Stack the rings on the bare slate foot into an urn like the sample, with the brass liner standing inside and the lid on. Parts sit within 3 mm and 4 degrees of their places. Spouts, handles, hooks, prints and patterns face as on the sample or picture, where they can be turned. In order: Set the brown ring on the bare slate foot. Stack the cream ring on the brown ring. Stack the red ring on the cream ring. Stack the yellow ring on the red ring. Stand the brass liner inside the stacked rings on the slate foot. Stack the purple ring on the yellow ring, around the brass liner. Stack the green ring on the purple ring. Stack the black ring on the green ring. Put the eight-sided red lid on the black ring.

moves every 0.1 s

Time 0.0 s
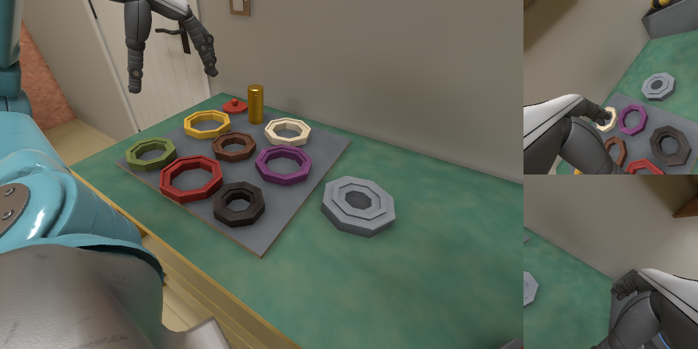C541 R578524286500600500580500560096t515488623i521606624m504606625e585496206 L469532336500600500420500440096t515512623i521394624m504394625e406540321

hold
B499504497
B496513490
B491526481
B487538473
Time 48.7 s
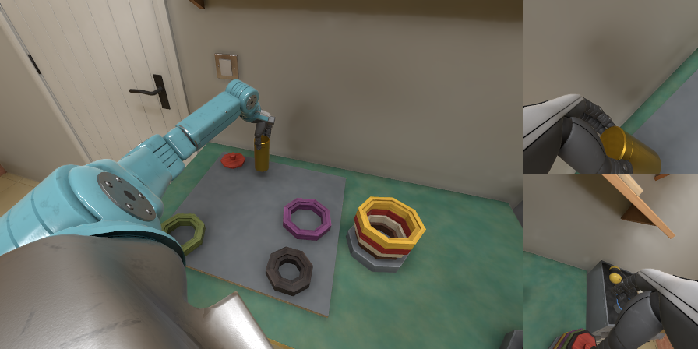C541 R612525279500600500580500560096t515488623i521606624m504606625e603514202 L503611416500600500461500408045t515484624i521424625m503424625e448575338

L534475469500504500500
L538482465500505500500
L539483464500506500500
L539485463499507500500
L539485463499507500500
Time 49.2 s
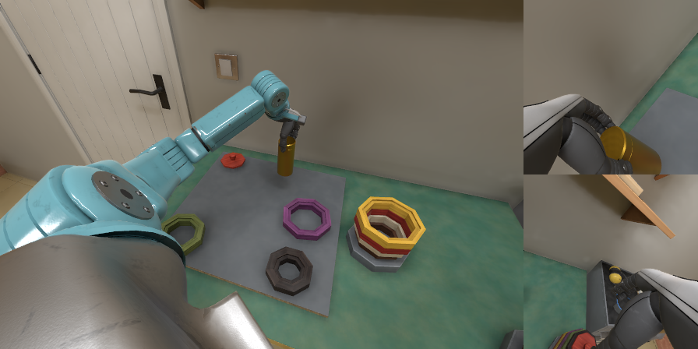C541 R612525279500600500580500560096t515488623i521606624m504606625e602514202 L523602397500600500452500412045t515484624i521424625m503424625e452577338

L539485464500507499500
L540485464500507499500
L540486464499507500500
L539486464499507500500
L539485464500507500500
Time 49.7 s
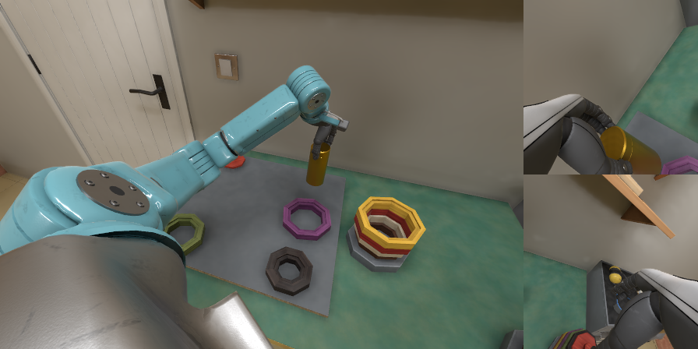C541 R612525279500600500580500560096t515488623i521606624m504606625e602514202 L544595378500600500441500419045t515484624i521424625m503424625e466579338

L539485463500507500500
L540485463500507500500
L540485464500507500500
L539486464499507499500
L539487464499507499500
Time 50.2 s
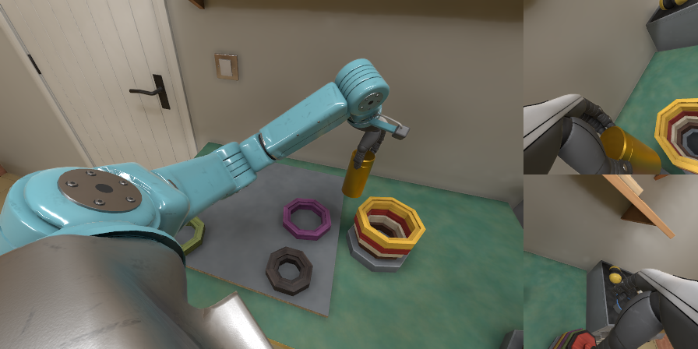C541 R612525279500600500580500560096t515488623i521606624m504606625e602514202 L565587358500600499431500427045t515484624i521424625m503424626e485578336

L540489463500506500500
L540494464500505500500
L536508467500504500500e527499487
L529524472
L517539483500501499500
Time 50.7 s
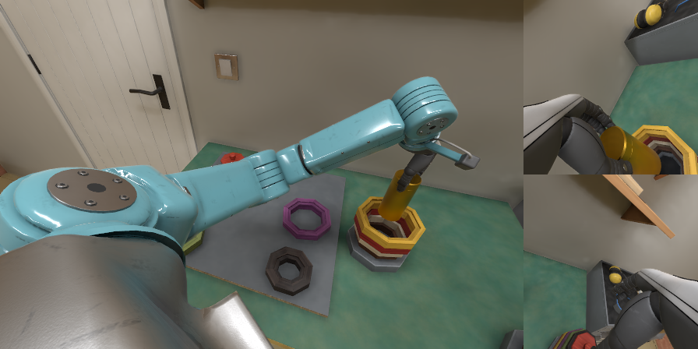C541 R612525279500600500580500560096t515488623i521606624m504606625e602514202 L583592341500600500426499432045t515484624i521424625m503424626e501577329

L506548494
L500545500
L499536500
L499524500t500474494i500517496m501510497
L500515500
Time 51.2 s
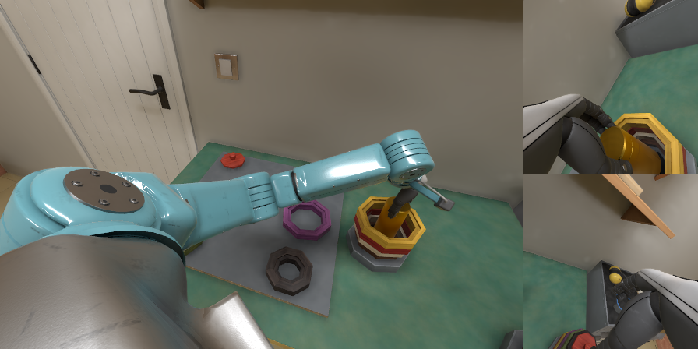C541 R612525279500600500580500560096t515488623i521606624m504606625e602514202 L584611341500600500426500433045t514484624i522424625m504424625e496586325

L500507500
hold
L500499500
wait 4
L500498501
Lt503474494i499517497
